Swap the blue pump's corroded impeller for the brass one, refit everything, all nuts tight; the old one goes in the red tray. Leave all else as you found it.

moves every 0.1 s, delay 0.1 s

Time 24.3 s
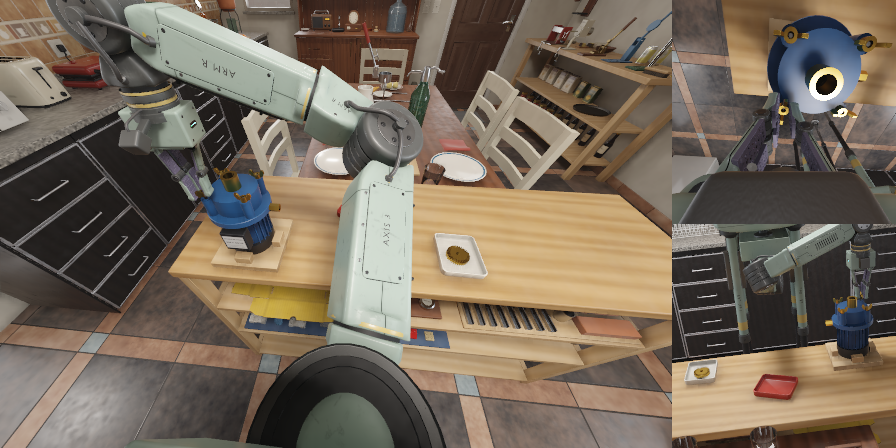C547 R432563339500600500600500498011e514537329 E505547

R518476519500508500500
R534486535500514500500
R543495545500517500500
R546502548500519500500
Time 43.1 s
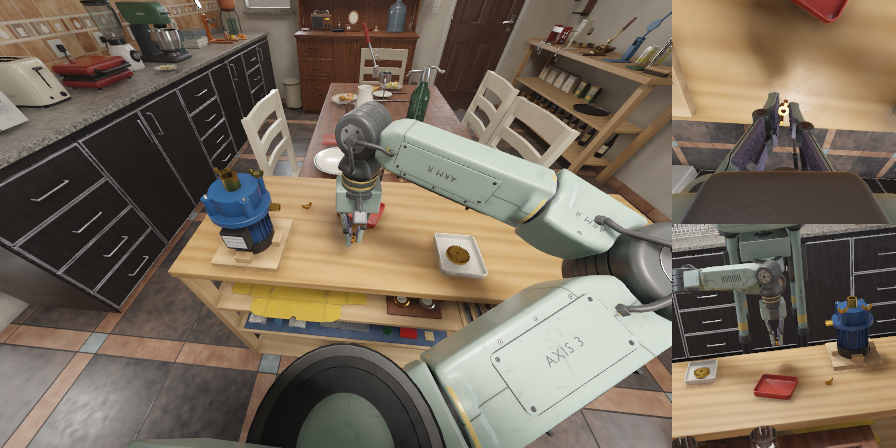C547 R512600335499600500599501485011e581552276 E505547

R513531500500509500500
R505524500
R501515500
R500507500500500499514
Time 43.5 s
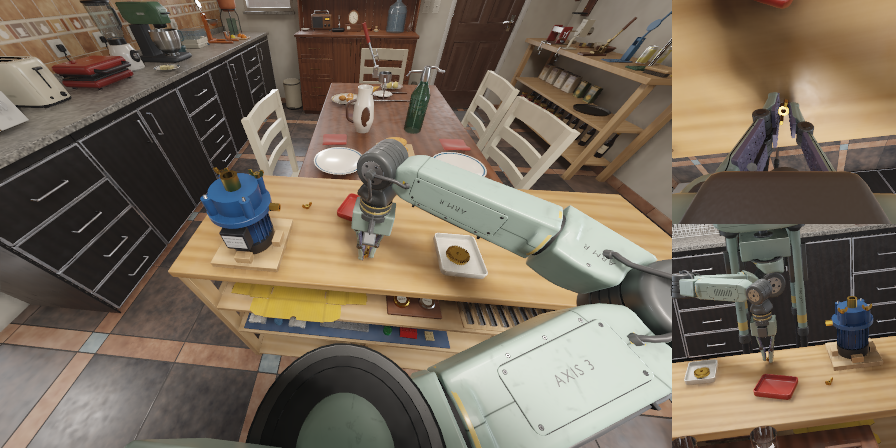C547 R517612335499600500597501474011e583557273 E505547

R500502500
hold
hold
hold
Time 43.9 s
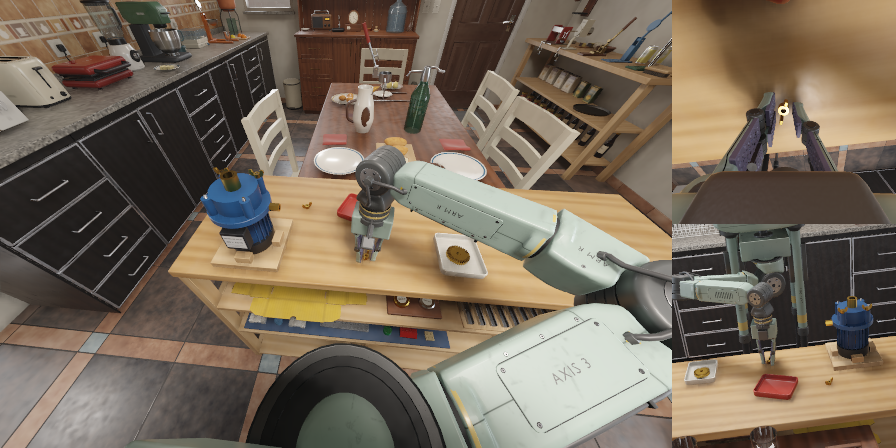C547 R517613335500600500596500474026e583557274 E505547

hold
R500488500
R498475500
R491463503500504500500
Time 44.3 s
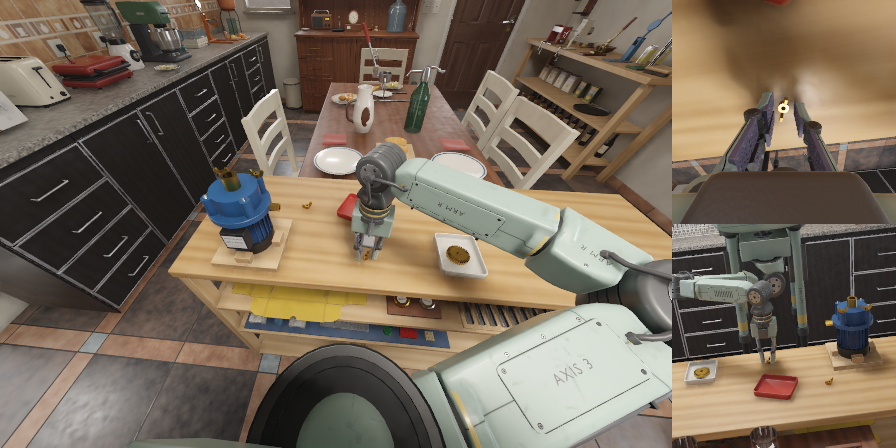C547 R517608335500600500596500474026e583555273 E505547

R481458506500510500500
R468457509500517500500
R458458511500523500500e473459528
R453460513500525500500e470469535
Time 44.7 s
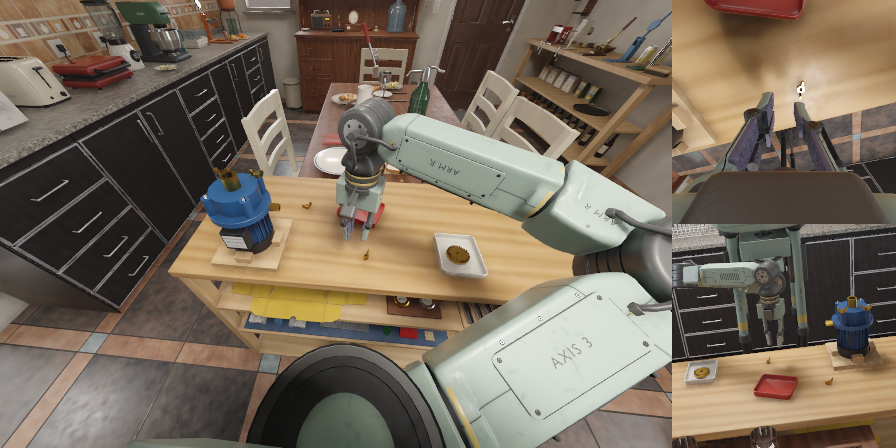C547 R505591338500600500588500453026e575541282 E505547

R452460514500526500500e468478539
R452459514500526501500e466485540
R453459513500526501500e463486538
R453460512500525500500e460485534
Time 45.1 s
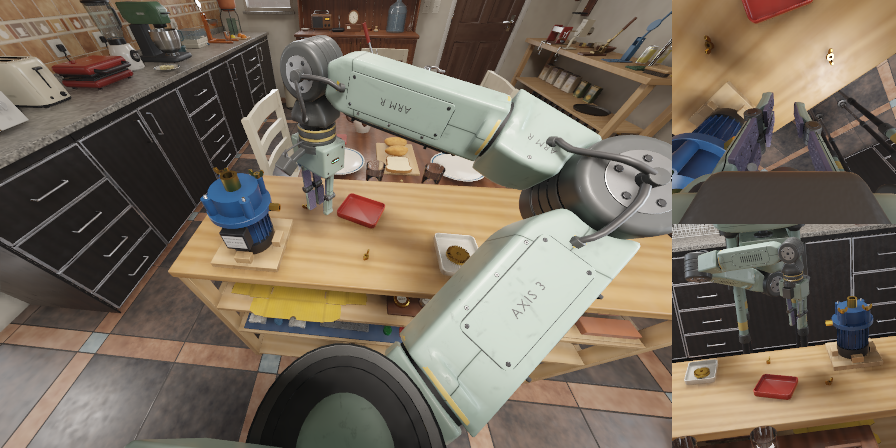C547 R485573344500600500564500423026e560533299 E505547

R453461513500525500500e456486533
R451464514501526500500e453487531
R449468515501526500500e450488529
R443478516501526500500e445495531
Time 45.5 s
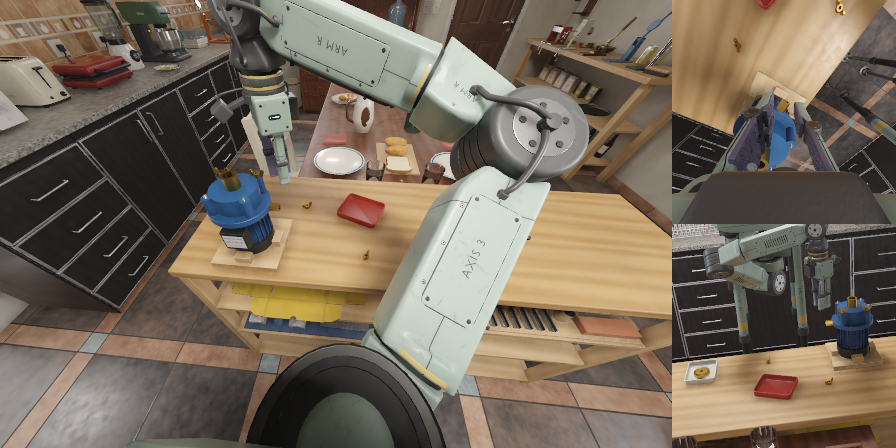C547 R464557350500600500531500405026e540527312 E505547

R441489516500526500500e444498527
R444499516500524500500
R448502515501522500500e451499515
R460505512502517500500e463508514
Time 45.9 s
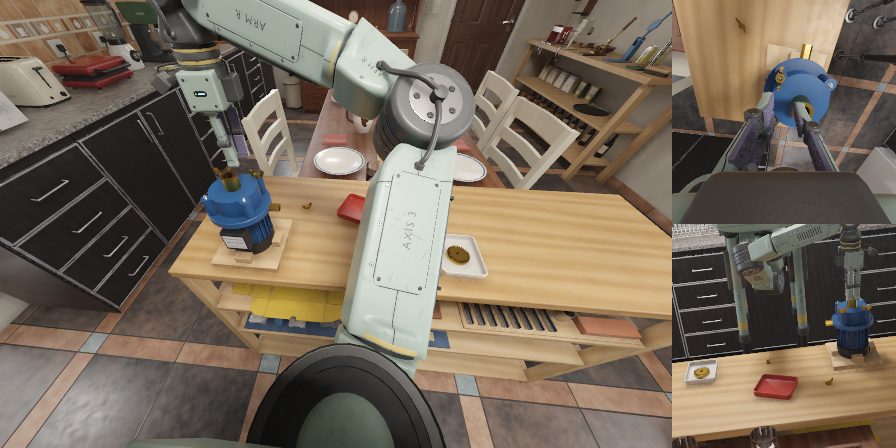C547 R443555356500600499501499400026e522525320 E505547

R473507509501512501500e475509510
R487506505501506501500e489504504
Re498501501
hold
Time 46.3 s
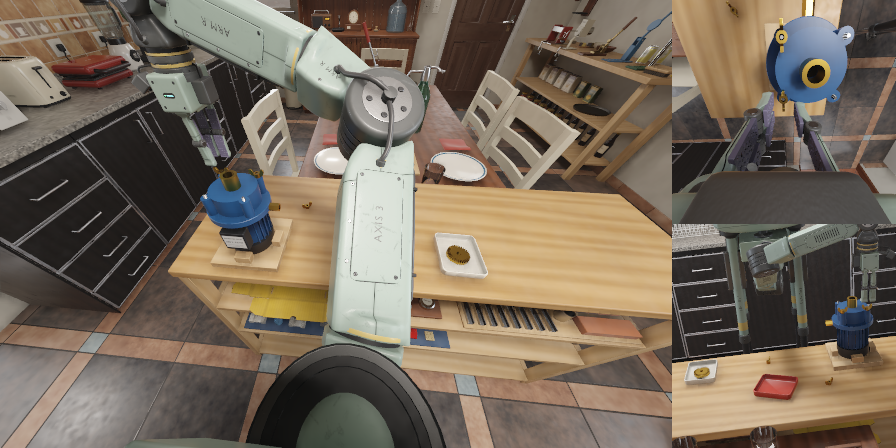C547 R433556358500600500486500401026e510527324 E505547

hold
R500500501500500500500
hold
R500504500
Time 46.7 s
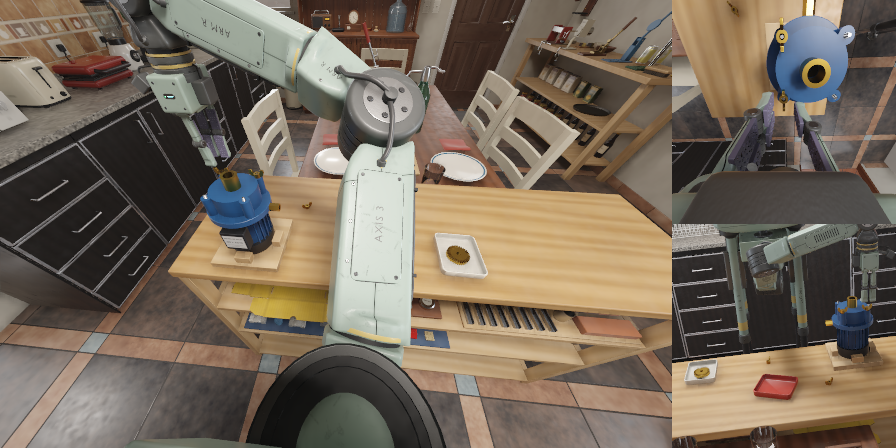C547 R433556359500600500486500401026e510527324 E505547

R500512500
R501517501
R501517501
R500514500
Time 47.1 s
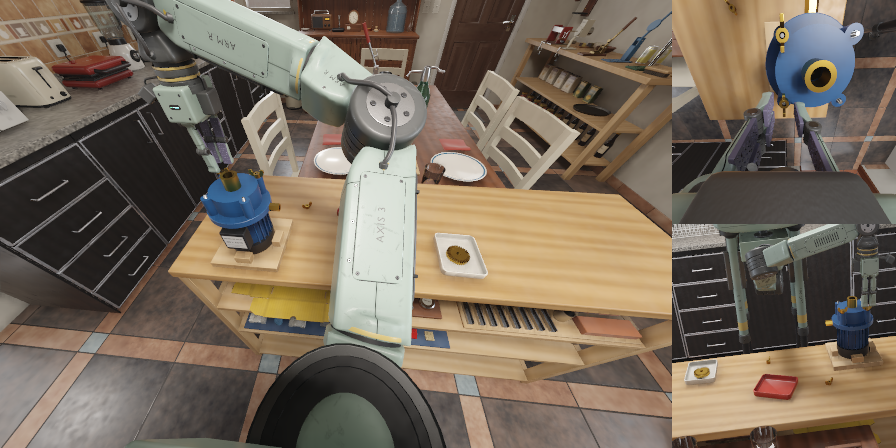C547 R434561359500600500486500401026e512529325 E505547

R499510499
R500505500
R500502500
hold
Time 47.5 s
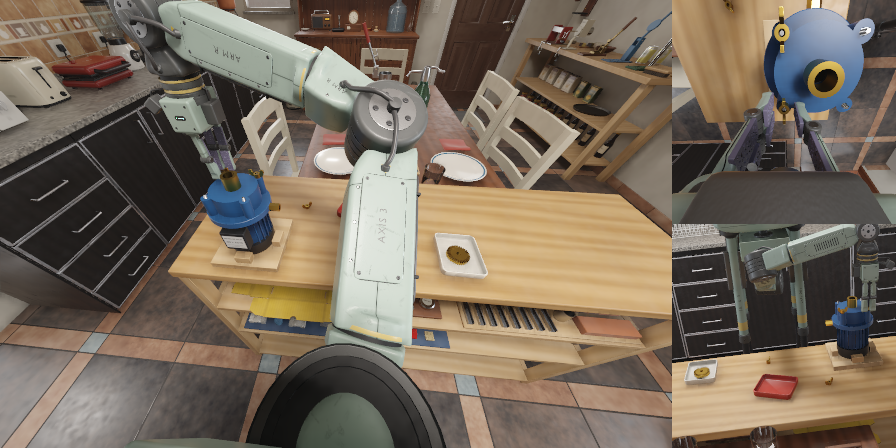C547 R434565359500600500486500401026e513531326 E505547

R500500500500500500474
hold
hold
hold
hold
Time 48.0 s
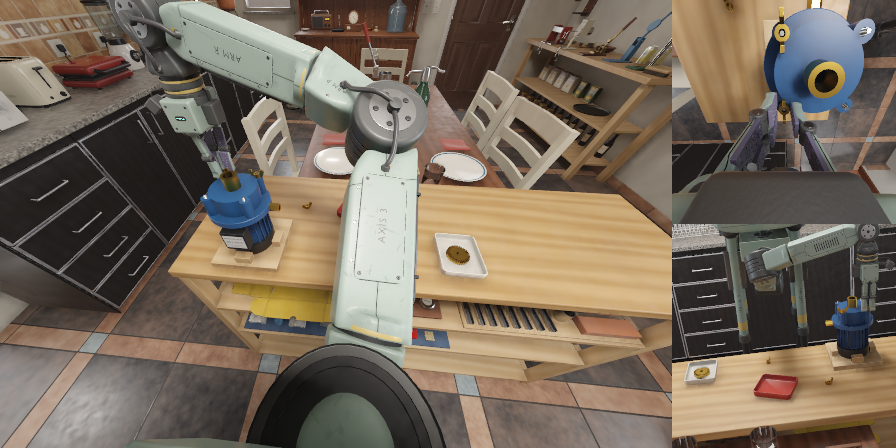C547 R434565359500600500486500401012e513531326 E505547

hold
hold
hold
hold
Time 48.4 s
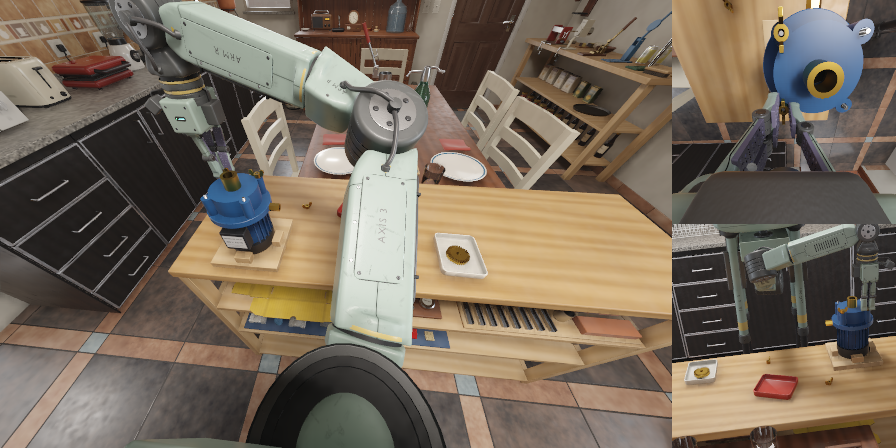C547 R434565359500600500486500401011e513531326 E505547

hold
R500500501500478500500
R500500501500455500500
R500500501500444500500
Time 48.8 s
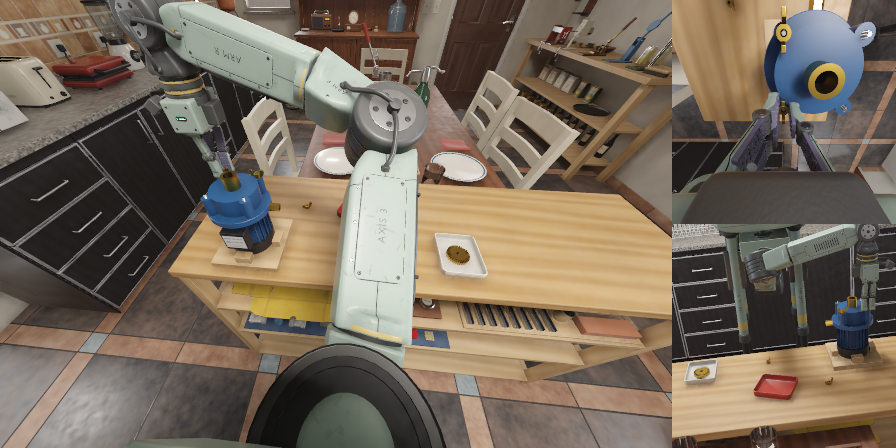C547 R434565359500600500506500400011e513533327 E505547

R500500501500445500525
R500500501500466500500
hold
hold
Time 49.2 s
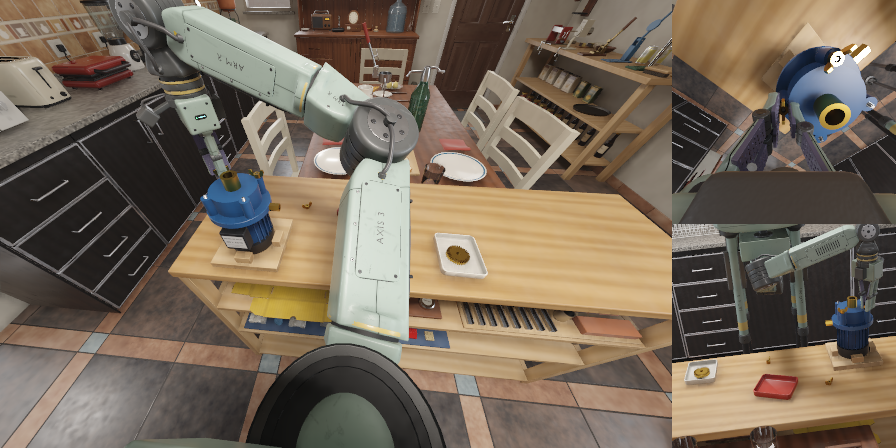C547 R434565359500600500563500422011e512537329 E505547

hold
hold
R500500500500499500500
hold
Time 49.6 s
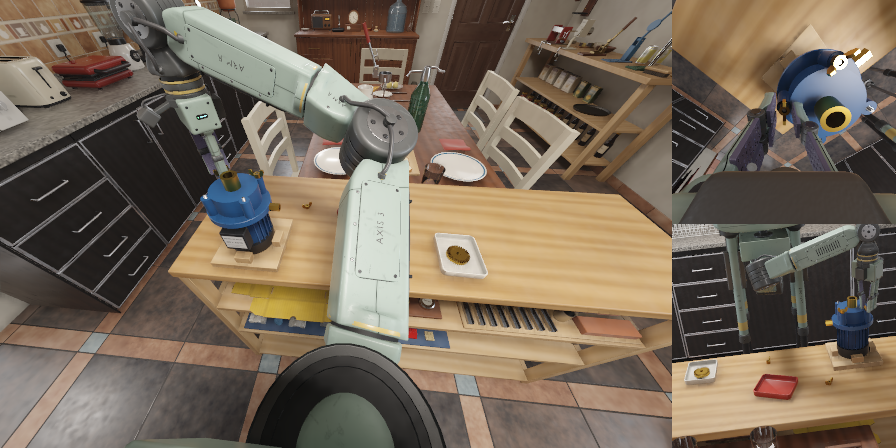C547 R434565359500600500563500422024e512537329 E505547

hold
hold
R501499502
R504497513
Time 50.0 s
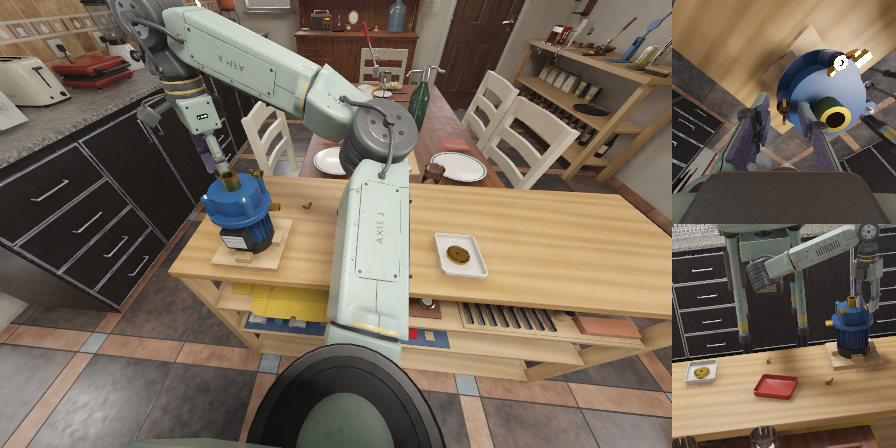C547 R434565359500600500563500423036e512537329 E505547

R505496525
R498497526
R488499520
R480500510
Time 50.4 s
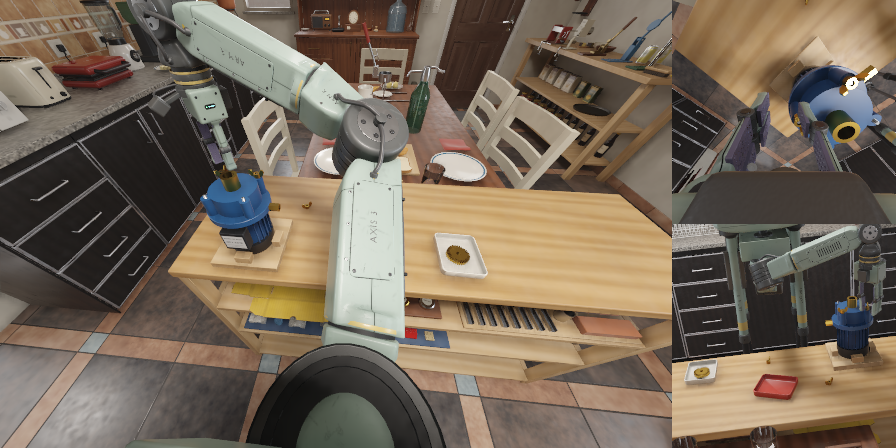C547 R433563369500600500563500423036e506537330 E505547

R477500499
R479500489
R482500484
R492500480
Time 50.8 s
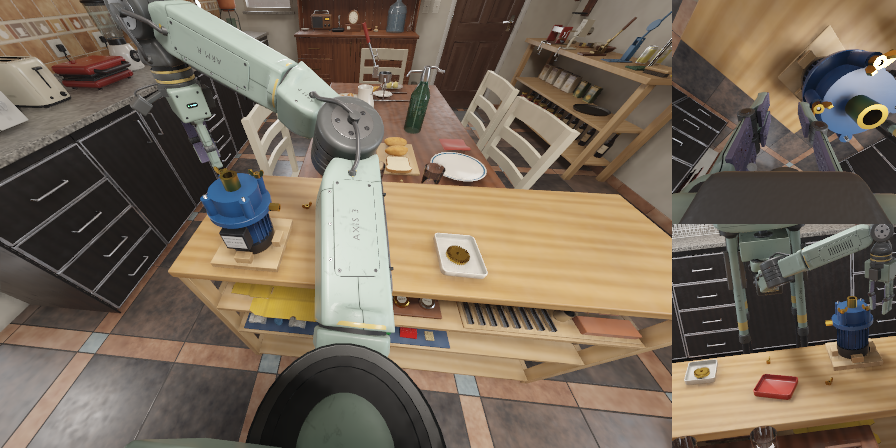C547 R425563366500600500563500423036e500537330 E505547

R502500478
R513500481
R519500486
R522500496
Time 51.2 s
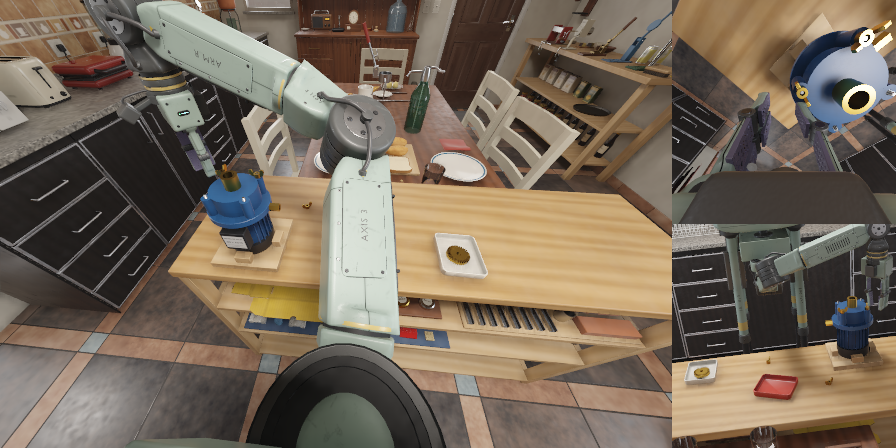C547 R428564358500600501564501423035e507536330 E505547

R521500508
R518500516
R513500521
R502500522
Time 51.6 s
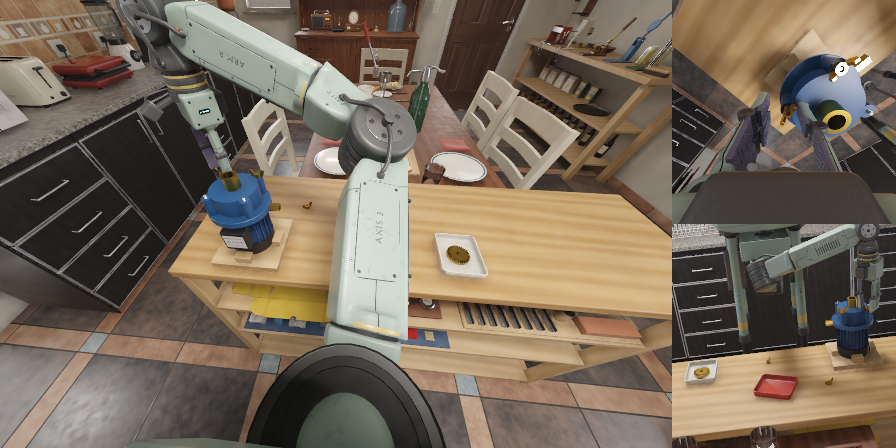C547 R435563363500600500563500423037e511537329 E505547

R490500521
R481500514500500500500
R478500506
R479500495
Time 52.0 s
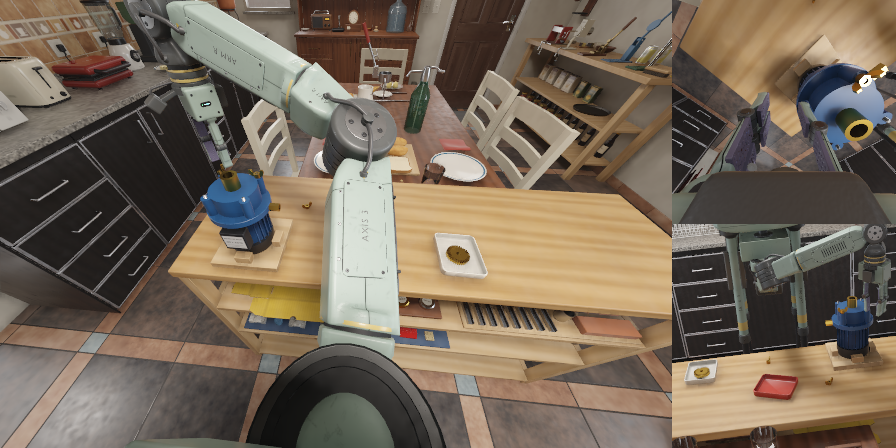C547 R429563369500600499563500423037e503537330 E505547

R481500487
R488500480
R496500477
R507500479
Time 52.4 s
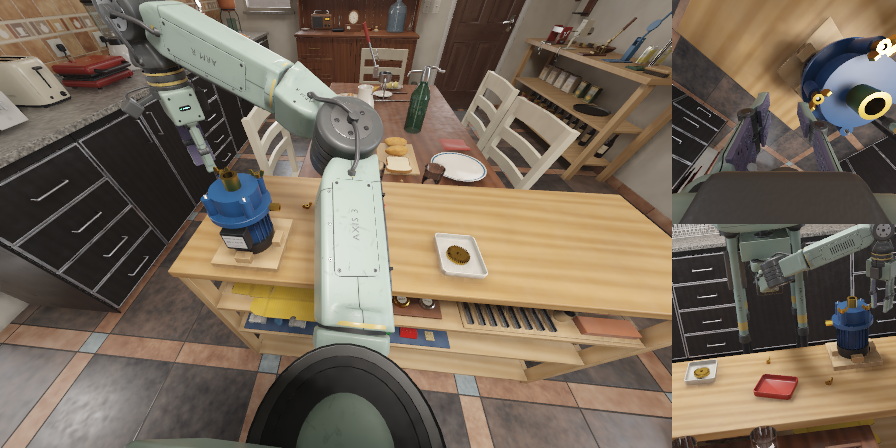C547 R424564363500600500563500423036e500537330 E505547

R515500483
R521500492
R523500503
R521500513
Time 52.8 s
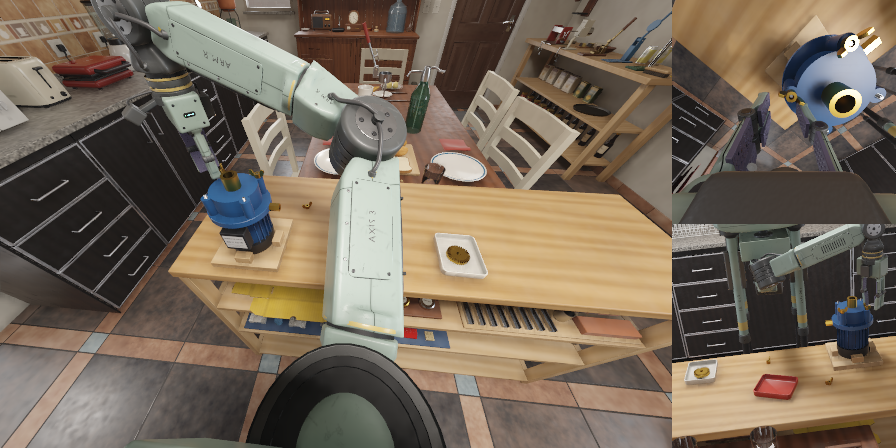C547 R431564359499600501563501423036e510537329 E505547

R517500518
R506500521
R495500522
R485500518
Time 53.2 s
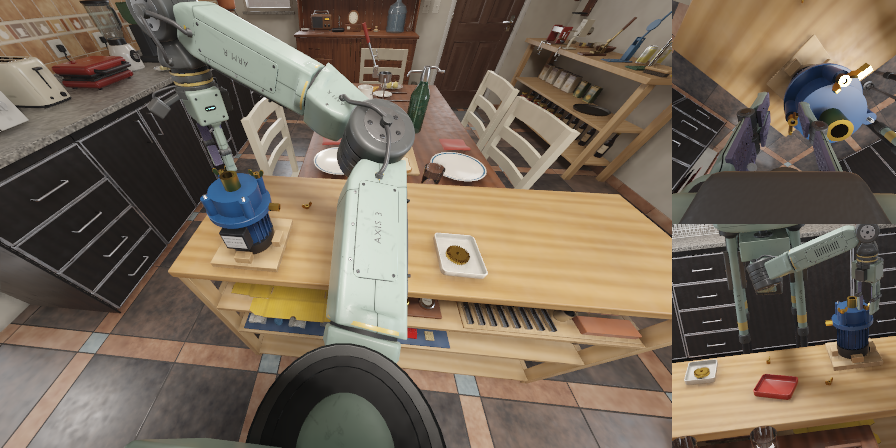C547 R434563366500600499563500423037e509537330 E505547

R480500512
R478500500
R479500490
R484500482
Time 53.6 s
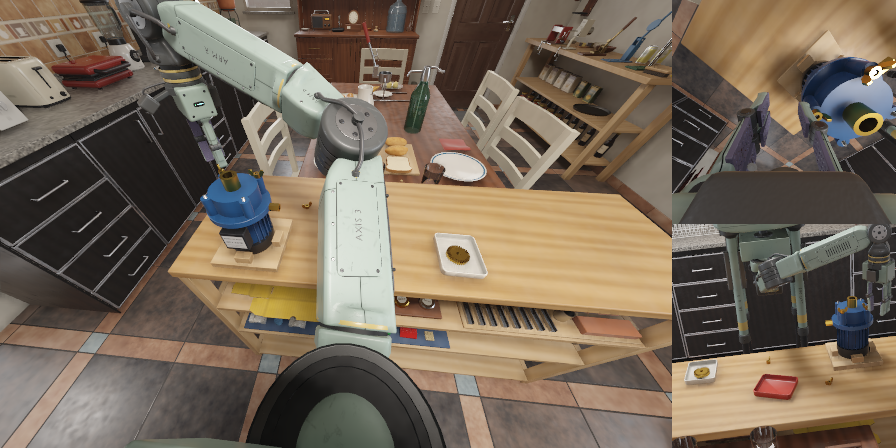C547 R426563368500600500563500423036e501537330 E505547

R490500478
R501500478
R511500480
R519500488
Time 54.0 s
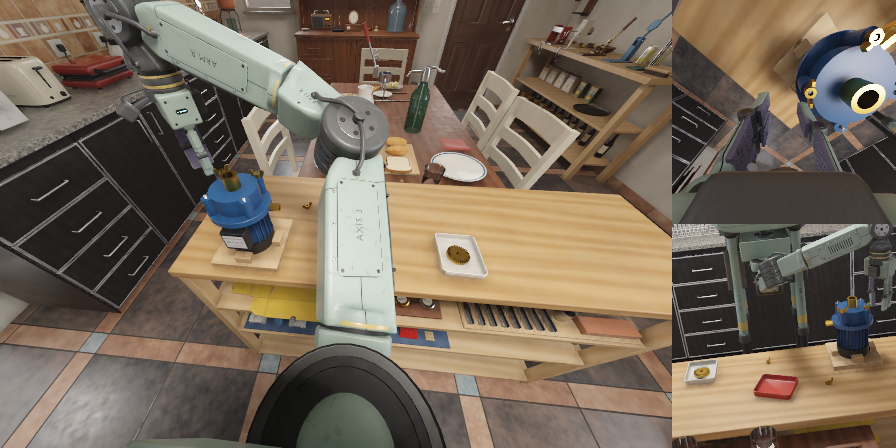C547 R426564359500600501563501423036e505536330 E505547

R522499498
R523500508
R519500514
R511500520
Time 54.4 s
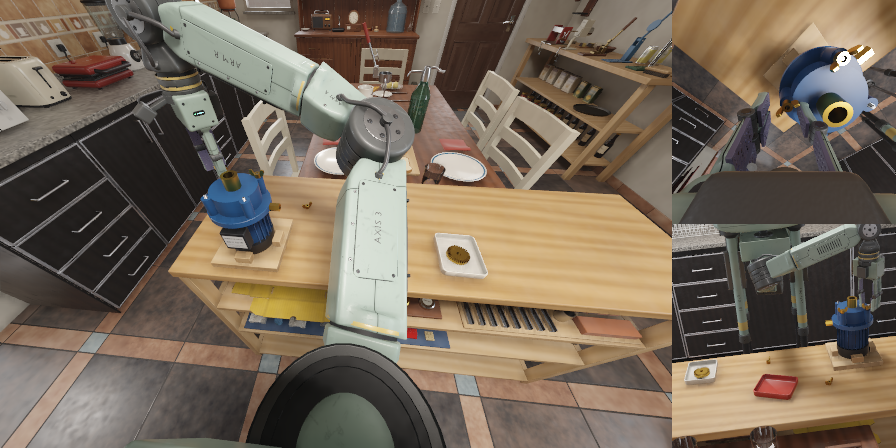C547 R435563361500600500563500423037e512537329 E505547

R500500522
R490500521
R483500516
R479500506
